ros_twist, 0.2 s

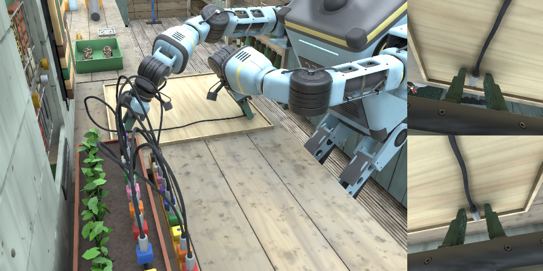R 776 -142 22, 49 -11 -86, 21 98 -1, 30. L 380 -60 21, -42 10 -90, -21 -98 -1, 30. Base. Camera 1007 812 577, -40 -76 -52, -88 47 0

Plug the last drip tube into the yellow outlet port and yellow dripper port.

right_twist: {linear: {x: 0.000, y: 0.000, z: 0.000}, angular: {x: 0.01, y: 0.01, z: 0.00}}
right_gripper: {position: 0.030}
left_twist: {linear: {x: 0.004, y: 0.001, z: -0.005}, angular: {x: -0.01, y: 0.00, z: -0.01}}
left_gripper: {position: 0.030}
cmd_vel: {linear: {x: 0.000, y: 0.000}, angular: {z: 0.00}}
